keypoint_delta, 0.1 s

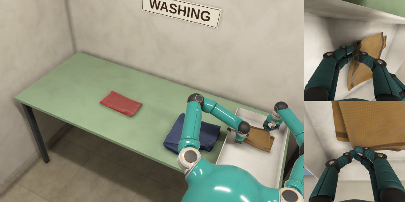R 802 1246 1185, 10 97 21, -92 1 40, 0, tips 0 -5 147, 12 8 146, -12 6 148. L 595 1263 1117, 24 86 45, 39 -51 77, 0, tips 0 8 145, 12 -6 145, -12 -5 147. Base. Camera 1297, 2 66 75, 100 -3 0

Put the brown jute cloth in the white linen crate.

R492480484508496513509496514t500515492i500493497m500485493 L500500500t500484492i500510495m500514493 B500500500
